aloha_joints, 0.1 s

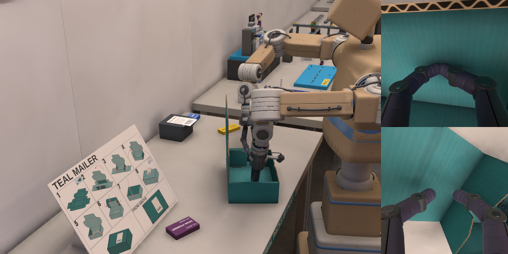R joints 91 37 -113 101 -48 9 34, 369 -163 844, -5 40 -92, -50 78 37, 22, tips 0 -20 146, 0 19 147. L joints 91 3 -116 98 -55 -11 97, 352 38 816, 11 -18 -98, -8 98 -18, 0, tips 0 0 143, 0 -10 145. Torso joints 503. Base. Camera 353 1469 1662, 14 -91 -40, -99 -14 -3
[1.586, 0.060, -2.018, 1.703, -0.954, -0.184, 1.698, 0.00, 0.000, 0.000, 0.143, 0.000, -0.010, 0.145, 1.591, 0.640, -1.969, 1.769, -0.838, 0.151, 0.590, 0.18, 0.000, -0.020, 0.146, 0.000, 0.019, 0.147, 0.503, 0.000, 0.000, 0.000]

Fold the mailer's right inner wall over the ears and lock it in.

[1.570, 0.049, -2.033, 1.680, -0.951, -0.193, 1.690, 0.00, 0.000, -0.017, 0.132, 0.000, 0.025, 0.124, 1.643, 0.620, -2.007, 1.767, -0.889, 0.148, 0.460, 0.16, 0.000, -0.019, 0.146, 0.000, 0.019, 0.147, 0.502, 0.000, 0.000, 0.000]
